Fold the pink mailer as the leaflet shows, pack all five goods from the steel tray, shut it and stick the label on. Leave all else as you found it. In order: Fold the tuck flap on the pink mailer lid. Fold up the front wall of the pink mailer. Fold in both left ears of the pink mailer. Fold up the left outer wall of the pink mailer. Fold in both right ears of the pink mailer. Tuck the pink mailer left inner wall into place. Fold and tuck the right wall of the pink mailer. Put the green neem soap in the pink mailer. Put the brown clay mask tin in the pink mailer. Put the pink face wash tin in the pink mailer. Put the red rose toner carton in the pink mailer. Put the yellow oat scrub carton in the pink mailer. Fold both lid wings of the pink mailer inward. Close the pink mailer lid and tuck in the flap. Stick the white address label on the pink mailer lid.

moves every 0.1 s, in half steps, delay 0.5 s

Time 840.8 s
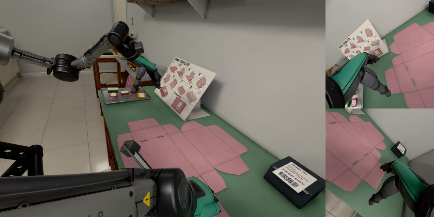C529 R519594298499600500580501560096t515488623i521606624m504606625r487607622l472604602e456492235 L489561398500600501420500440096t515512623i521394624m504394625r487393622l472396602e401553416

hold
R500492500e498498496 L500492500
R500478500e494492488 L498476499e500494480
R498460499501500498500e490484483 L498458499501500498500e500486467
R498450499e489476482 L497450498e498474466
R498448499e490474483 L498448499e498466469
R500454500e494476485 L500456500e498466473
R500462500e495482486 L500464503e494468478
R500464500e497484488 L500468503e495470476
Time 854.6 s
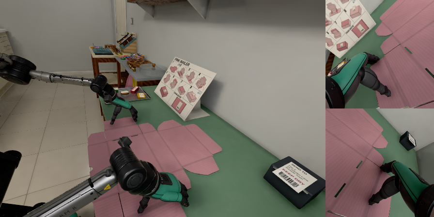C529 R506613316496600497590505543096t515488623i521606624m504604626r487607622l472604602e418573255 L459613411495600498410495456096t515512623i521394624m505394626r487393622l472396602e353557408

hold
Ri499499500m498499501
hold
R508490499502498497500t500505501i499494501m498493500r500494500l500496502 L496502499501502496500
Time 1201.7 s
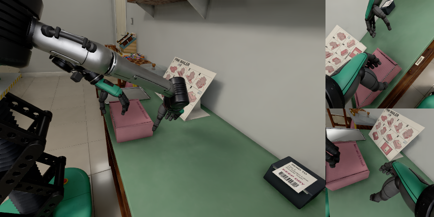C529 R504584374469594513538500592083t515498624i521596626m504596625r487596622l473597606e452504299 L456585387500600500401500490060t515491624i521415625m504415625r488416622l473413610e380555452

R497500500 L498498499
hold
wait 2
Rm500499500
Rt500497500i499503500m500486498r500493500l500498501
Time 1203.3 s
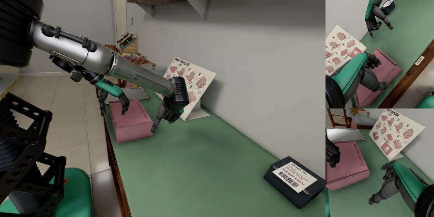C529 R504585374468594513538500592072t515488623i516606624m506544582r490540576l479538578e452504299 L456585387500600500401500490060t515491624i521415625m504415625r488416622l473413610e380555452

R515490451508528476500t500513500i500491499 L505482579498536499500t500489500i500511500m500511500r500507500l499509499
R516490452508528476500t500512500i500491499 L505482579498536499500t500497500i500502500m500501500r500505500l499506500
R516492452508526476500t500513500i500489500 L505482576500536500500t501486497i500508498m500503499r500503500l500504500
R516492452506526475500t500513500i500487500 L505480576500534500500t500498500i500502500m500502500
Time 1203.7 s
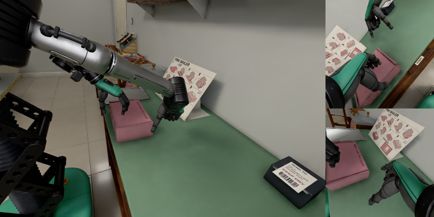C529 R505584372472595515541498591067t515491624i515601625m506544574r490540567l479539560e450503294 L457585390500600500400500494056t515489624i521418625m504418625r488418622l473416610e378554457

R516494452506526475500t500512500i500487500 L507482578498534499500t500493498i500505499
R516492452508526476500t500510500i500489500 L505482579498536499500t501486496i500509498m500506499
R516492452508526476500t500507500i500495500 L505482579500536500500t500503500i500499500m500501500
R515494454508526476500t500501500i500496500 L507482578500536500500t499507502i500496501
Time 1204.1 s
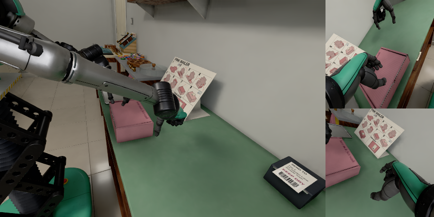C529 R509582362494597524557484580044t515507624i515587625m506544574r490540567l479539560e442502281 L458581407500600500402500522034t515478625i521429625m504428625r488429622l472427609e371547472

R517494455508528476500t500502500 L507482578498536499500t499511503
R517496455506528475500t500505499i500493499r500500499l500500499 L507482578498534499500
R515494454505526476500t500501500i500499500 L505482576501534498500
R515494454507526478500t500506499i500494499e476518485 L504484578501536498500
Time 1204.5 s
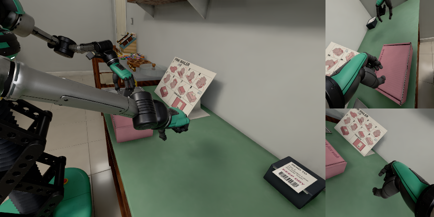C529 R514581352517594529568468566023t515520624i515573625m506544574r490540567l479539560e434503272 L459578424500600500412501547015t516465622i521437624m504433624r488430622l473428609e365540481

R517494455508526476500t500499500i500502500e483516492 L507482578500536500500
R518496453506526475500e491514498 L505484576500536500500
R519494454506528475500e499508502 L507482578501536498500
R517496455506528475500e505512506 L507486578500536500500
